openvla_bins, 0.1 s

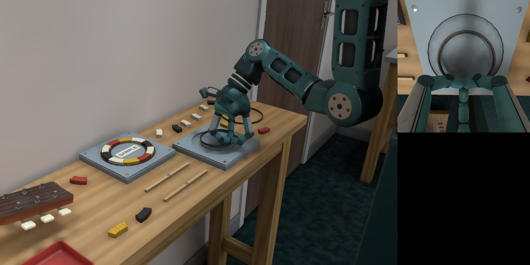R 83 27 1016, -3 89 45, 91 -15 37, 2, tips 0 -9 136, 6 4 137, -11 6 136. Base. Camera 508, 3 -89 -45

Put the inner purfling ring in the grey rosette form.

127 129 129 128 128 128 0 128 128 128 128 128 128 128 128 128 128 128 128
